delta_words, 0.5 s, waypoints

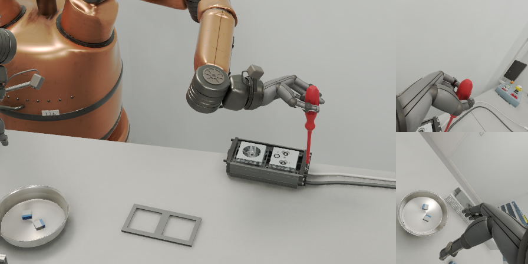R -385 845 929, 0 100 0, -16 0 -99, 81, tips 13 -10 103, 18 89 104, 3 90 105, -11 90 102. L 232 767 1001, 85 30 -42, -44 -1 -90, 9, tips 16 -23 103, 15 -52 104, 5 -38 56, -8 -35 49. Camera 987, 0 64 77, 100 0 0

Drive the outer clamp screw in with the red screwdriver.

R right 0 L right 1 down 3 ccw 2 close 9t502467485i505530483m500502504r500502505
